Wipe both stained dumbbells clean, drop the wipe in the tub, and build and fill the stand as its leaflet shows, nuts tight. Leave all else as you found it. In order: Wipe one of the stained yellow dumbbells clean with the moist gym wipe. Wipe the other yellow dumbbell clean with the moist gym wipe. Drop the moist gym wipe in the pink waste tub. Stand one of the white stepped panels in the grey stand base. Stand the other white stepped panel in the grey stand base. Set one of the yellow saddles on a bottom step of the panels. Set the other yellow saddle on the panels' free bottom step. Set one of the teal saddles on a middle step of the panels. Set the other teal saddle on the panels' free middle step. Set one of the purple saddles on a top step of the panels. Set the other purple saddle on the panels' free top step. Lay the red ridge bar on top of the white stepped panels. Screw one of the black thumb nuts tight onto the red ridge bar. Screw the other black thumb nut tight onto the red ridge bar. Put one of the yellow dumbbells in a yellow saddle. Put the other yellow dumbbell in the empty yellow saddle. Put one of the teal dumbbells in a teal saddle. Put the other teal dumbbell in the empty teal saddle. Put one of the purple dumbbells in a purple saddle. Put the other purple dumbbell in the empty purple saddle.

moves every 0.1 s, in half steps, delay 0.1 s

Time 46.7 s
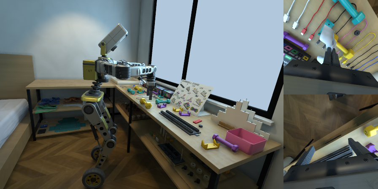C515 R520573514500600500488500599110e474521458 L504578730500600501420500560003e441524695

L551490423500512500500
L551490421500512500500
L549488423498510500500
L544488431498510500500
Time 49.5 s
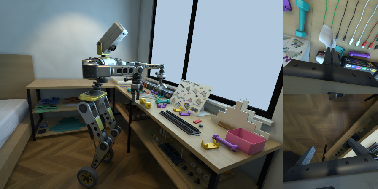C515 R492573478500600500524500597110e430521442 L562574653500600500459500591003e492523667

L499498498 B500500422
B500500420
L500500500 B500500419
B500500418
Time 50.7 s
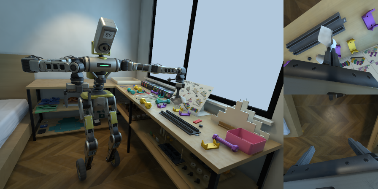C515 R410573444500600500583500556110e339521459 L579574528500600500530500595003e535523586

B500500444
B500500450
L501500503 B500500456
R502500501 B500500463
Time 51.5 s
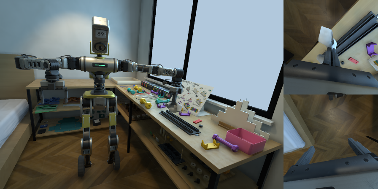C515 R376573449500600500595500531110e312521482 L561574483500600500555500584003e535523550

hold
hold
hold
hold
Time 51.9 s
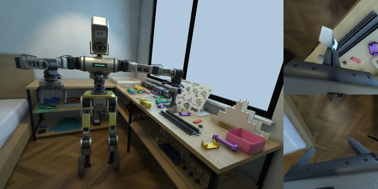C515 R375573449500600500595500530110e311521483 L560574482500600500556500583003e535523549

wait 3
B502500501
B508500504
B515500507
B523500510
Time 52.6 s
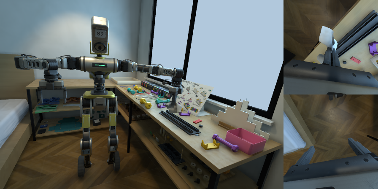C515 R376573447500600500595500531110e312521481 L561574481501600500555500583003e535523548

B530500513
B536501517
B542501520
B547501522
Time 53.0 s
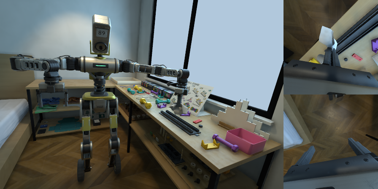C515 R386573432500600500594500535110e319521466 L570574474501600500552500586003e540523542

B552501524
L500500500 B557501526
R503500499 L502502501 B561502528
B564502530
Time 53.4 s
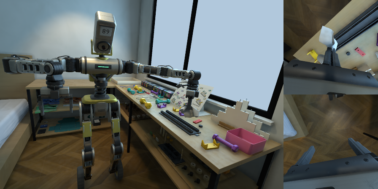C515 R405573408500600500591500542110e335521438 L585574465501600500545500589003e549523530

B567502531
B569502531
L500500500 B570502532
B570502533
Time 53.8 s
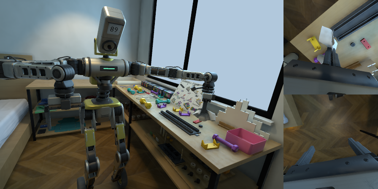C515 R431573380500600500586500551110e359521403 L605574454500600500536500593003e563523516

B570502533
B569502532
B567502531
B564502530
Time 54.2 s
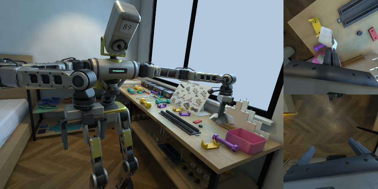C515 R461573354500600500581500559110e386521370 L626574445500600500526500596003e578523502

B561502528
B558501526
B554501525
B548501523
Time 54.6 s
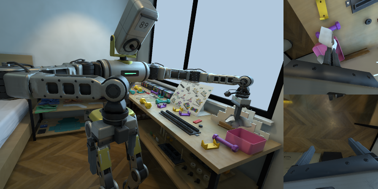C515 R489573334500600500575500566110e414521343 L645574439500600500518500598003e593523492

B543501520
B537501517
R497500500 L499500499 B530500514
B524500511
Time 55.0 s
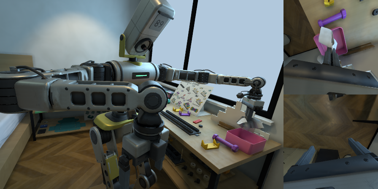C515 R509573322500600500571500570110e435521325 L659574436500600500512500599003e604523485

B517500508
L500498500 B510500504
hold
hold
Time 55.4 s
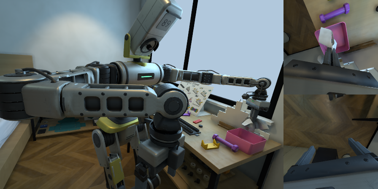C515 R516573318500600500570500572110e443521318 L663574435500600500510500599003e609523482

hold
hold
hold
hold
L500510511500498500500
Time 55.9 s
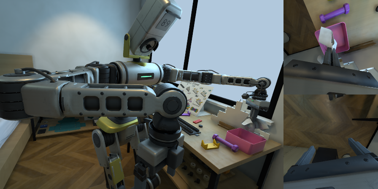C515 R515573318500600500570500572110e443521318 L663574435500600500510500599003e609523482

L500520520
L500526520500498500500
L500526511
L500518506
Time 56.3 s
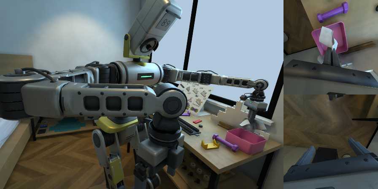C515 R515573318500600500570500572110e443521318 L663577438501600500509500600003e608524485

hold
hold
hold
hold
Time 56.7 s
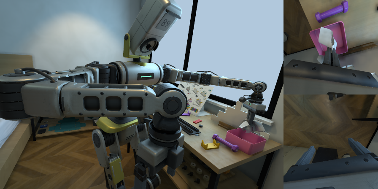C515 R515573318500600500570500572110e443521318 L663580439500600500509500600003e608525486

hold
hold
L500518500
L500536500
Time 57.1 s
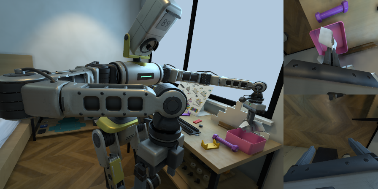C515 R515573318500600500570500572110e443521318 L663580439500600500509500600003e608525486

L500552500
L501558499
L500554500
L500542500500500500540
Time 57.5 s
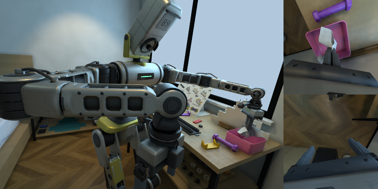C515 R515573318500600500570500572110e443521318 L663590439500600500509500600003e608529485

L500522500500500500540
L500506500500500500536
hold
hold
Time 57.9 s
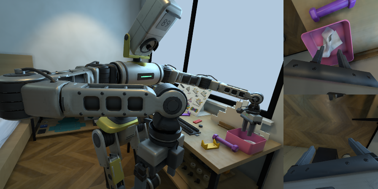C515 R515573318500600500570500572110e443521318 L663596439500600500509500600043e608531484

hold
hold
hold
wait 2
R496492484499504499497 L500484500
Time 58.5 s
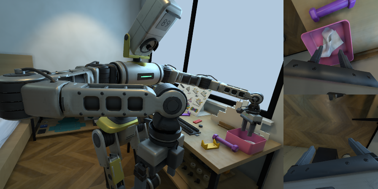C515 R515573318500600500570500572110e443521318 L663596439500600500509500600050e608531484

R489484466497508497491 L500466500
R482474442496512496500 L497452497
R477466425494516494494 L493448493
R474462416492518494500 L483456483
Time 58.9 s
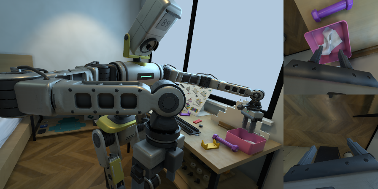C515 R513570311502600498574500568101e440520319 L663589439500600500509500600050e608529485

R474460411492520494493 L472470474
R474458408492520494500 L458482460
R471458408490520496493 L444492446
R471458408490520496500 L434496438
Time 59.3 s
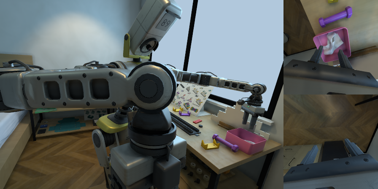C515 R507561291506599492583500556088e437518320 L657582433501600500509500600050e608526486

R473460409490520496494 L431498436
R473460409490520496500 L434498436
R473458409489520494494 L440498441
R473460412490518496500 L454498456
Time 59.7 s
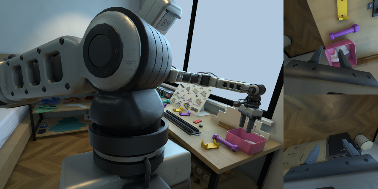C515 R501552271507598484591500542075e439516319 L642581419501600501509499600050e608527482

R477464419490516498497 L468498470
R482472436490514498500 L483500486
R488480456493510498500
R493490479
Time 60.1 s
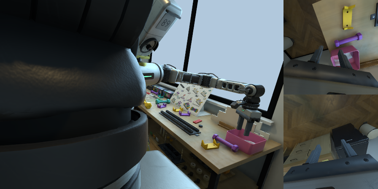C515 R496544254508597477595500531066e446512318 L635581412501600501509499600050e609528479

hold
hold
R500500500
hold
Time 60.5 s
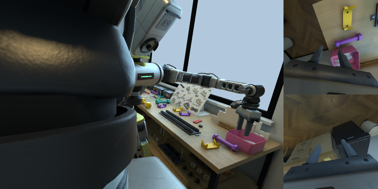C515 R495542251507597475596500529066e448511318 L634581412500600500509500600050e609528479

B500500503
B500500509
B500500515
B500500521
L501500501 B500500527
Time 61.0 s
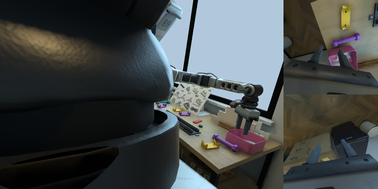C515 R499542251508597476595500531066e451511317 L635581415500600500506500600050e608528482

R503500500 B500500533
B500500538
B500500543
B500500549
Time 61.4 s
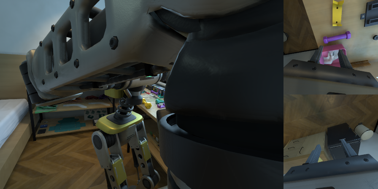C515 R518542253510597477591500540066e463511314 L637581430500600500496500600050e603528494

R501498502 B500500554
L499500503 B500500558
B500500562
R500500500 B500500567
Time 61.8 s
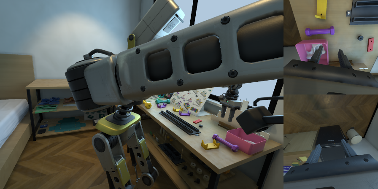C515 R549542261514597479584500555066e484511312 L637581455500600500480500598050e592528512

B500500570
L500500500500498500500 B500500573
R500500500 L500500500 B500500576
B500500578
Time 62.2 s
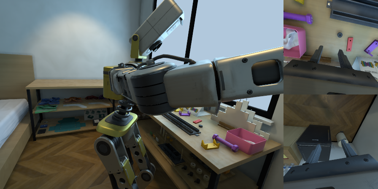C515 R586542278518597482570500572066e512511314 L630581487500600500459500591050e574528533

B500500580
B500500581
R500500502 B500500582
B500500583
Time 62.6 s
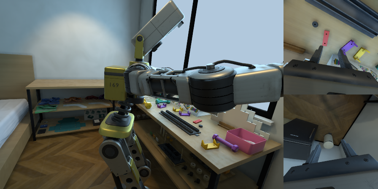C515 R623542308522597487550500587066e542511324 L614581521500600500437500578050e549528552

B500500584
B500500583
B500500582
B500500581
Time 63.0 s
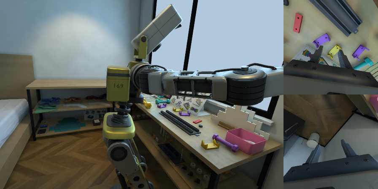C515 R652542347525597493526500597066e570511342 L589581551500600500419500559050e518528564

B500500579
B500500576
B500500574
B500500572
